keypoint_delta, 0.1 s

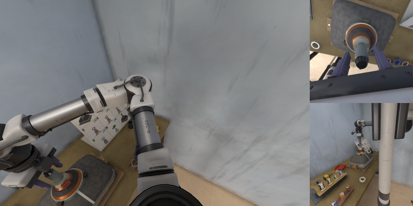R -364 457 134, 1 100 0, -1 0 100, 55. Base. Head 13 41. Camera 727, 0 66 75, 100 0 0

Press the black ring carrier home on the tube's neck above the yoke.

R500460501494500505506500495 B500500500 E501500
